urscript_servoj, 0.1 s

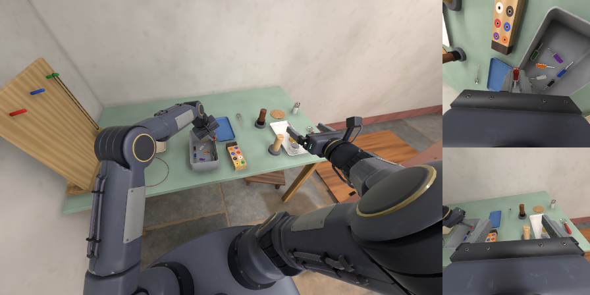R joints 68 -25 0 134 88 52 57, 330 -435 325, 95 -13 -30, -15 -99 -3, 110. L joints -33 65 -4 58 2 50 39, 578 -166 125, 13 -37 -92, -14 91 -39, 13. Torso joints 479. Camera 45 -26 708, 60 -21 -77, -32 -95 0
servoj([1.1864, -0.4281, 0.0009, 2.3436, 1.5379, 0.9143, 0.9888]) # right
rq_move(0) # right
servoj([-0.5728, 1.1286, -0.0653, 1.0039, 0.0276, 0.8799, 0.6787]) # left
rq_move(225) # left
set_torso([0.479])

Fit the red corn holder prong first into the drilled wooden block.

servoj([-0.5498, 1.0913, -0.0352, 1.1068, 0.0963, 0.7398, 0.7387]) # left
rq_move(255) # left
